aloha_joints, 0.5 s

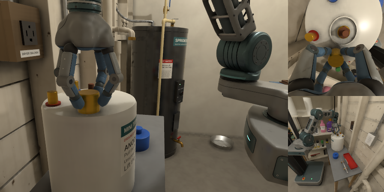R joints 23 -72 32 72 -1 76 -134, 509 285 281, 0 0 -100, -100 -8 0, 43, tips 0 -31 157, 30 0 157, 0 32 157, -32 0 157. Torso joints 583. Camera 262 591 399, 36 -89 -29, -92 -38 4
[0.397, -1.259, 0.564, 1.252, -0.013, 1.325, -2.345, 0.27, 0.000, -0.031, 0.157, 0.030, 0.000, 0.157, 0.000, 0.032, 0.157, -0.032, 0.000, 0.157, 0.583]

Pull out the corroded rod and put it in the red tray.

[0.415, -1.270, 0.493, 1.257, 0.023, 1.341, -2.355, 0.34, 0.000, -0.036, 0.158, 0.037, 0.000, 0.158, 0.000, 0.037, 0.157, -0.037, 0.000, 0.157, 0.583]
